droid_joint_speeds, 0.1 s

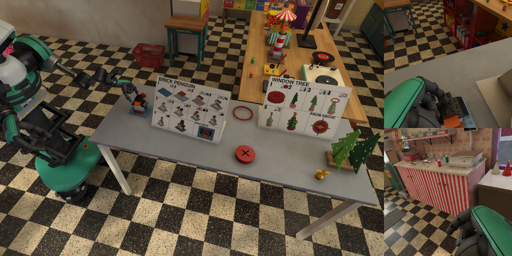R joints 82 61 -40 109 -141 95 -69, 613 -351 336, 68 24 -69, 34 -94 1, 30, tips 16 16 124, 15 78 125, 6 44 74, -10 40 66, -21 39 60. L joints 63 1 -23 80 -16 -109 109, 679 165 140, 50 -17 -85, -5 -98 17, 42, tips 15 -8 124, 15 -86 125, 7 -44 74, -10 -40 66, -22 -39 59. Torso joints 191. Base. Camera 1238 -651 929, -16 64 -75, 97 25 1

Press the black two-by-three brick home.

[0.00, 0.00, 0.00, 0.00, 0.00, 0.00, 0.00, 0.69, 0.000, 0.000, 0.000, 0.000, 0.000, 0.000, 0.000, 0.000, 0.000, 0.000, 0.000, 0.000, 0.000, 0.000, 0.000, 0.00, 0.00, 0.00, 0.00, 0.00, 0.00, 0.00, 0.57, 0.000, 0.000, 0.000, 0.000, 0.000, 0.000, 0.000, 0.000, 0.000, 0.000, 0.000, 0.000, 0.000, 0.000, 0.000, 0.000, 0.000, 0.000, 0.00]
